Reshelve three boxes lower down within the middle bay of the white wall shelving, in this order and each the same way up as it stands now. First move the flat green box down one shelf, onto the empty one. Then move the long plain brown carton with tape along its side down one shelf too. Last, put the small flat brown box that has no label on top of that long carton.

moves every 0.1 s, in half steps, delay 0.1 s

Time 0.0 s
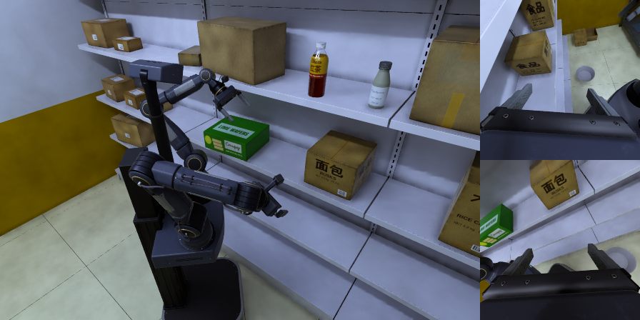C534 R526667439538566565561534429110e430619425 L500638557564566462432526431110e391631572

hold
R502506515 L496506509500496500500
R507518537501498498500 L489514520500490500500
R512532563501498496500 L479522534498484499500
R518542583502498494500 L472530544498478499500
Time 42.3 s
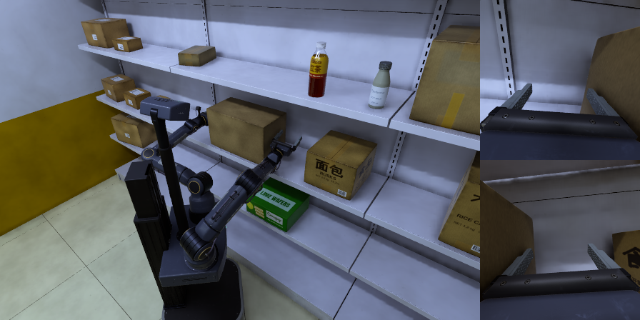C534 R566688592560463571576500435110e505682483 L458693686565501576576500435110e366714588

R504486453e511488457 L455454499510496519500
R496488460 L463446490512494524500
R488490466 L468438479515494529500
R481488470 L471436478515494531500
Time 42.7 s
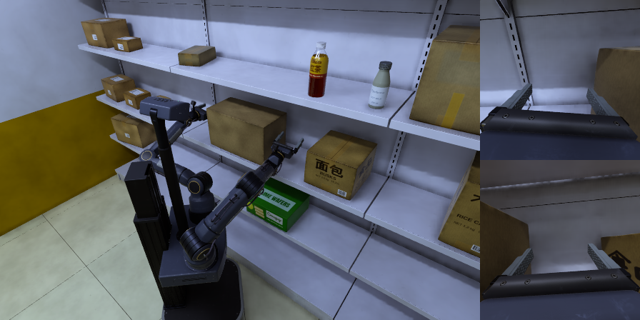C534 R567686583560463570576500435110e506679474 L449683685562504578577516438110e365715586

R478490474 L474434475514492533500
R478492474 L476436473516492533500
R476490473 L475436469516492533500
R474490473 L473436468514492533500
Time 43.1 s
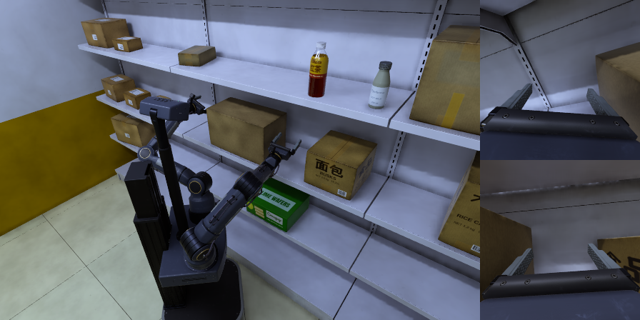C534 R562684578561463570576500435110e504675469 L443670680556510582572542445110e366706582

R470490472 L471438461514490533500
R467488467 L467442454516490533500
R464486462 L459448444514488533500
R459486458 L453450436514486533500
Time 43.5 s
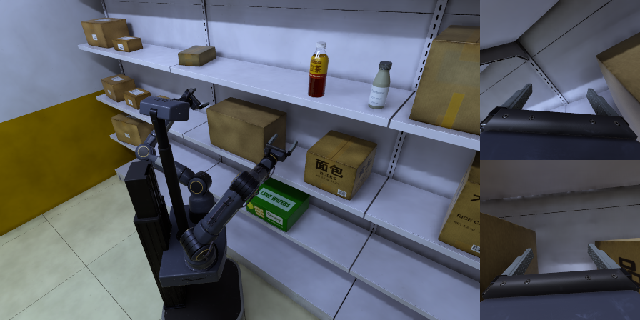C534 R556682572560463570576500435110e501671464 L437658671548514587563564455110e367698575

R454486453 L450452429515486531500
R451484452 L451452427515486531500
R454484455e462470465 L460444438514486533500
R461488459 L472434456514488533500
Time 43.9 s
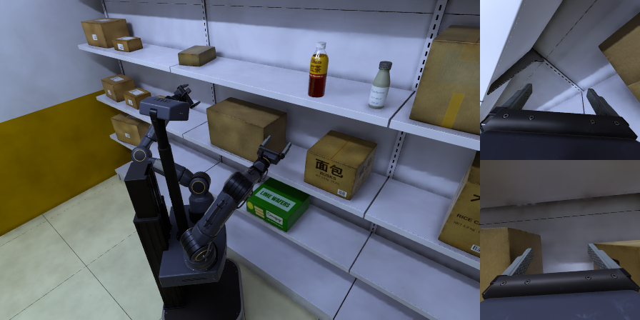C534 R546679562560463570576500435110e495665455 L426648656535514593550581469110e366693563

R466490464 L485426471514492533500
R467490467 L491420479516494533500
R471488470 L496414484516494533500
R472490472 L498412491516496533500
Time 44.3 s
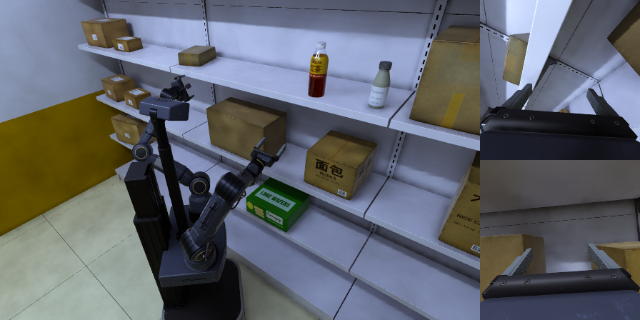C534 R539677555560463570576500435110e488660449 L423632651526511596530594481110e370685560

R474490473 L502412494516496533500
R474490473 L502414494519496532500
R477492476 L502426492516496527500
R480494480 L502440494511496521500
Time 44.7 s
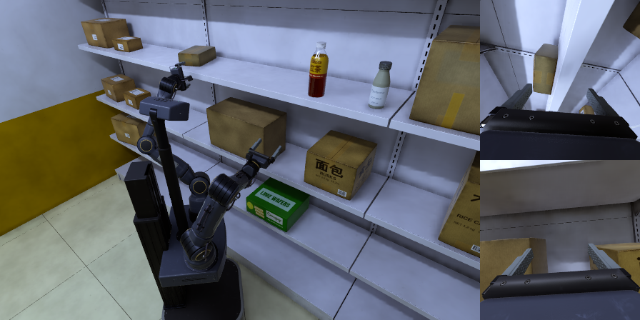C534 R533675550560462570576500435110e483657444 L424614650521506598507599493110e378676562

R491496487 L501466496507498512500
R497498495 L501488498
hold
hold
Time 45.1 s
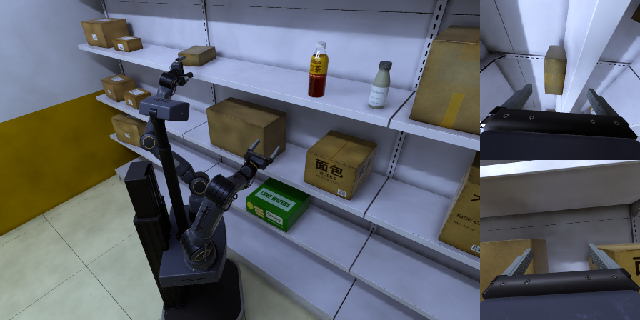C534 R531675548560463570576500435110e480657441 L424608649520503598499600497110e382672564

hold
hold
hold
R498498499
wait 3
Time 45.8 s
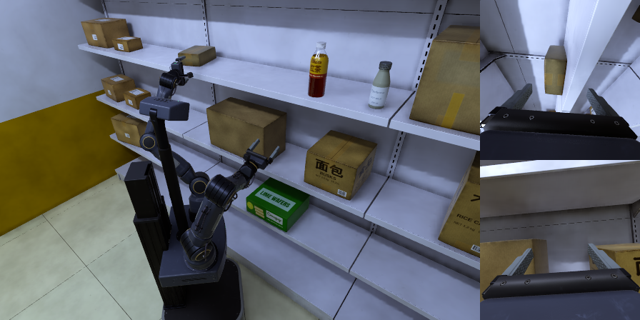C534 R531675548560462570576500435110e480656441 L424608649520503598499600497110e382672564

R501496498 L501494498
R501488498e498486501 L501486498e502486494
R501474498e498472501 L501474498e500472494
R499460496e499460502 L499462498e499462496
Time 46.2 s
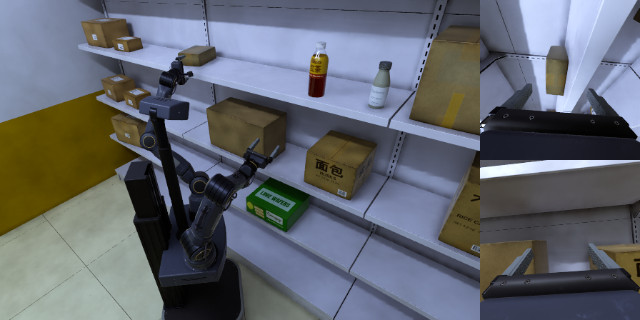C534 R531673548560462570576500435110e480656441 L424606650520503598499600497110e383671563

R499452496e499456498 L499452498e502454501
R501444498e495454497 L499442498e507448504
R501446498e496454499 L499446496e505452503
R501456498e500458500 L501456496e500456500
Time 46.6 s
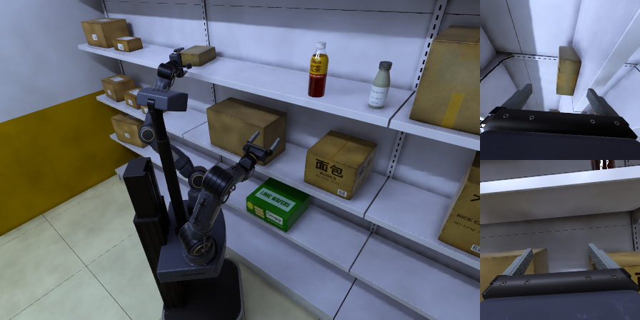C534 R531662548560462570576500435110e479646441 L424596650520503598499600497110e384662563

R499460498e502458501 L499456498e498458499
R499458498e502458501 L499456498e500458500
R501456498e499456502 L501456498e500456500
R501454498e499456502 L501454498e502456501
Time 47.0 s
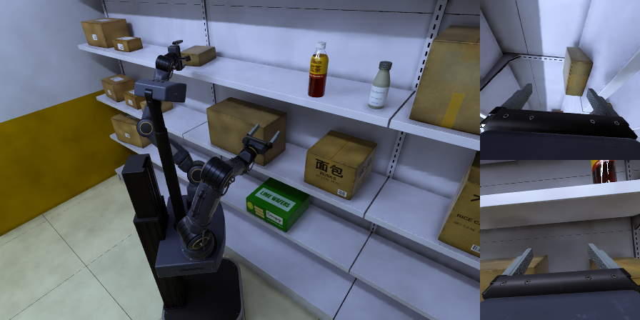C534 R531653548560462570576500435110e479637441 L424587649520503598499600497110e384652563

R499456498e500456500 L501456498e500456500
R499458498e502458501 L499456498e498458499
R501456498e500458500 L499456498e500458500
R501458498e499458502 L499458498e500458500
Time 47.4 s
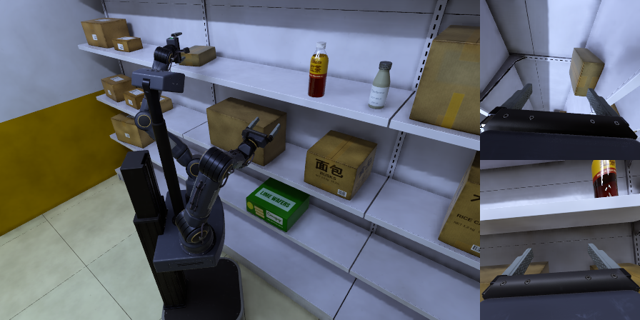C534 R531644548560462570576500435110e479628441 L424577650520503598499600497110e384643563

R501460498e501458502 L501460498e498460499
R499466498e505458503 L499464498e493462496
R499478498e507470504 L499476498e493474496
Re503486503
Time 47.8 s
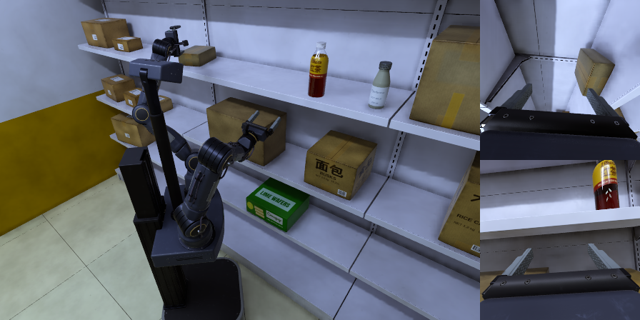C534 R531636548560463570576500435110e479619441 L424569650520503598500600497110e383635563

hold
L501498496
hold
hold
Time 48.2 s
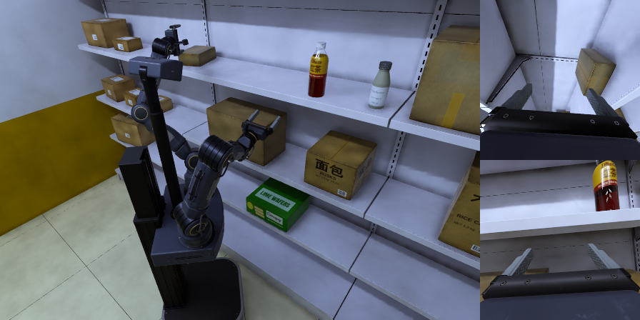C534 R531636548560463570576500435110e480617442 L424569649520503598499600497110e382633563

R501498498 L506500524
L515500554
L525502579
L528502590
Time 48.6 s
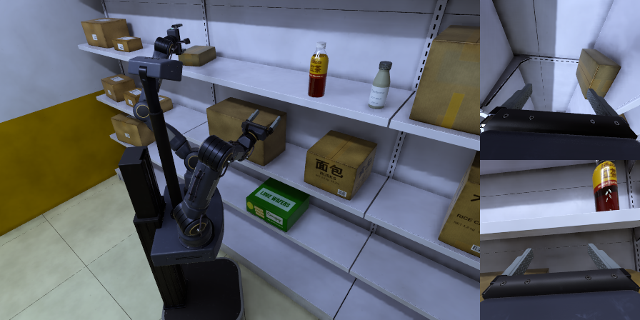C534 R531636548560462570576500435110e480617442 L426569657520503598500600497110e384632566

L529500596
L527500594
L525502593
L527504596
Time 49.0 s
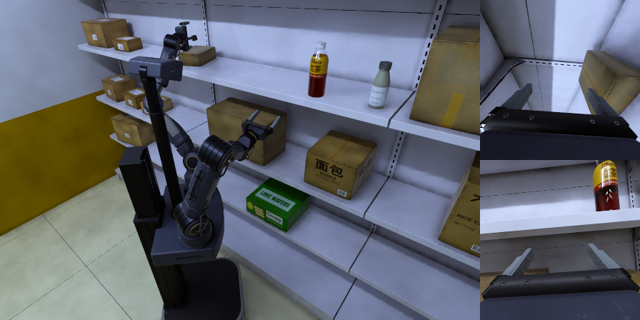C534 R531636548560463570576500435110e480617442 L432570678520504598499600496110e393629577

L526504591
L525506587
L522510580
L521514572
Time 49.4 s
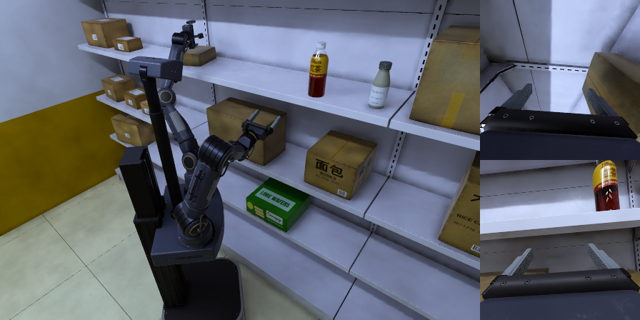C534 R531636548560463570576500435110e480617442 L437572698520504598499600497110e406628590

L514524555
L509532537
L502532523500498500500
L499526512
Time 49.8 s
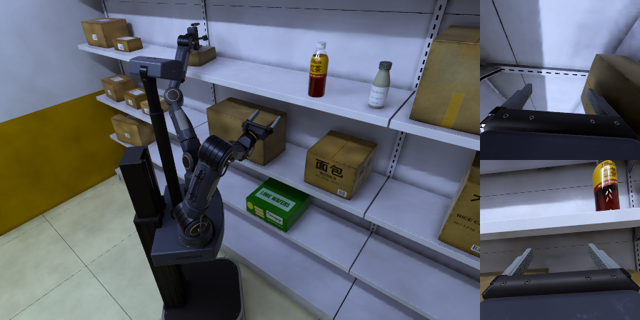C534 R531636548560463570576500435110e479617441 L441578709520503598499600497110e413631599

L487516495e473500485
L470512480
L448512462
L436512450
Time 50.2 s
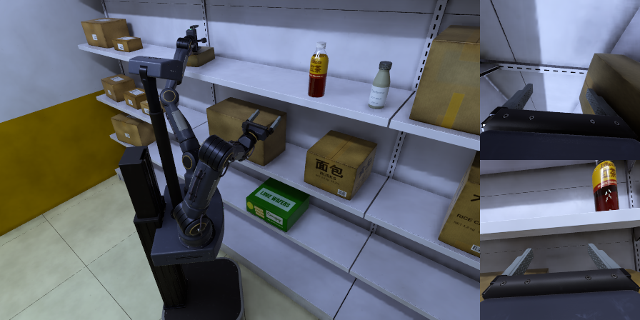C534 R531636548560462570576500435110e480617442 L437579707519502598500600498107e408631596

L426512442
L427510440
L428510442
L430510444
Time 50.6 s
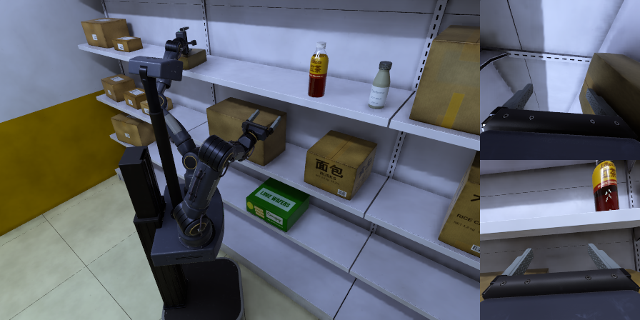C534 R531636548560462570576500435110e480617442 L424579695519502598500600498107e395633587

L447510457
L462508470
L476492479
L486476482
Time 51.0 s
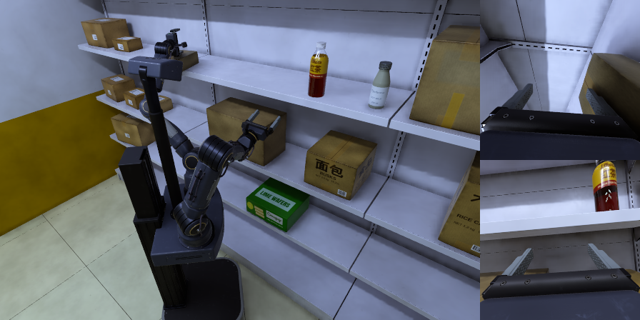C534 R531636548560462570576500435110e480617442 L414579686519503598500600497108e386636580

L483466462500504500500
L471468437502508501500e484502475
L457480419502512499500e464516462
L452492413502514499500e455526459
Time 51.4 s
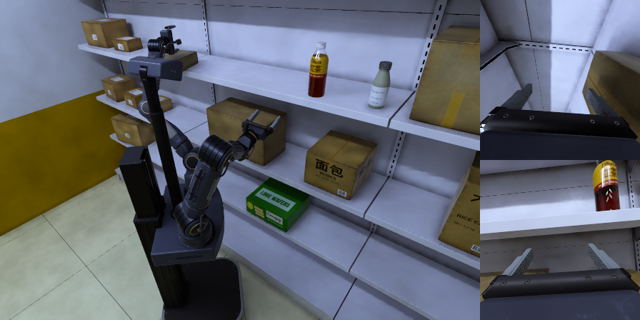C534 R531636548560462570576500435110e480617442 L409573677523503597499600497110e386635577

L451502411502516501500
L451510409502516501500
L454522414502518499500
L457538419501518498500
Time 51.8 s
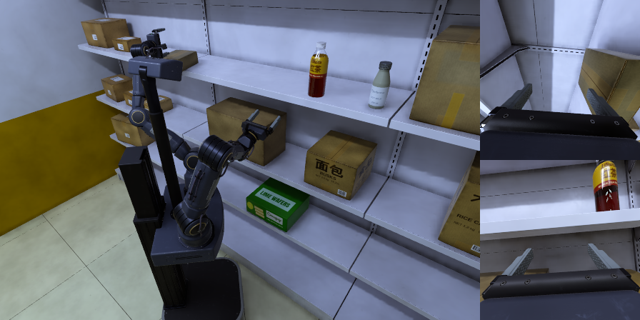C534 R531636548560462570576500435110e480617442 L399575659533501594499600499110e376642569

L468562440500516500500
L480584460502516501500e445586473
L494594484500514500500e454590488
L501592498500512500500e464586497
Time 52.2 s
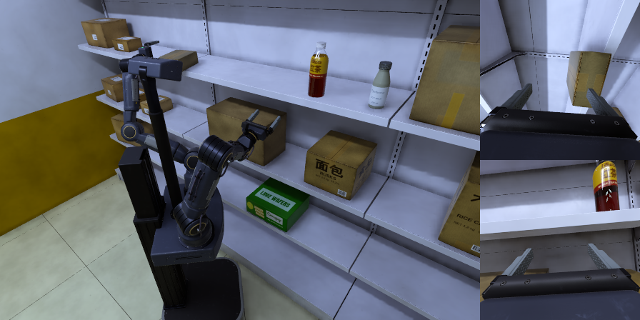C534 R531636548560462570576500435110e480617442 L393589648544500590500600500110e364657562

L505578505500508500500
L505556503500506500500
L504530499
hold
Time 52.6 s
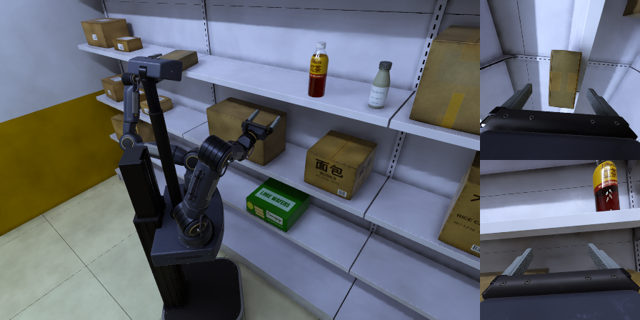C534 R531636548560462570576500435110e480617442 L394604649548499588500600501110e358672562

hold
hold
L511498513500496500500
L523498531500494500500
L531500547500494500500
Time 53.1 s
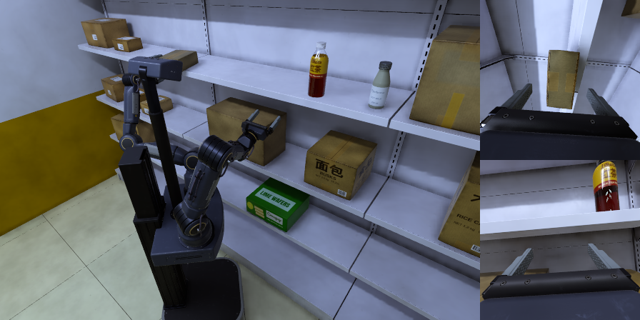C534 R531636548560462570576500435110e480617442 L394604650548500588500600500110e358673562

L531500554
L529498555
L526498550
L520498540
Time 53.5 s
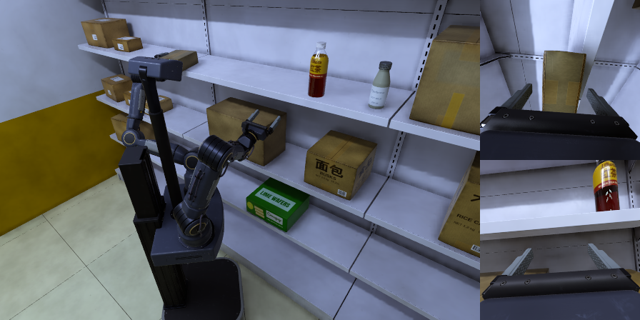C534 R531636548560462570576500435110e480617442 L401604661545500589500600500110e360670568

L515498531
L506498516
L503498503
hold
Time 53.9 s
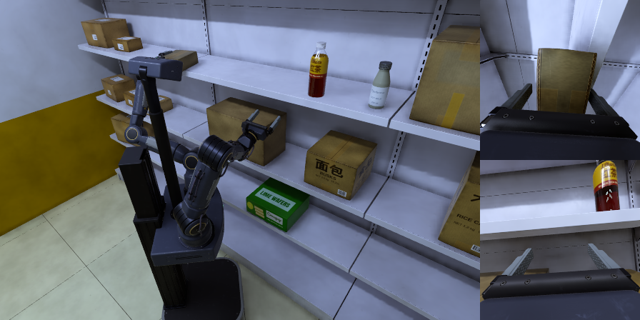C534 R531636548560463570576500435110e480617442 L404604668545500589500600500110e362668573

L502498494500500500460
L501498496500500500460
L501498496500500500460
hold
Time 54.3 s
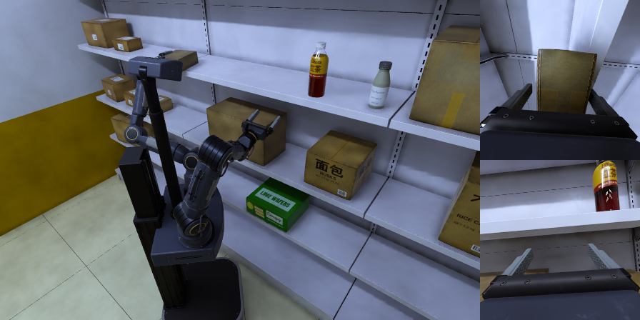C534 R531636548560462570576500435110e480617442 L404604668545500589500600500109e362668573

L501498496500500500460
L501498496500500500460
L501496496502500501490
L501496496502500501490
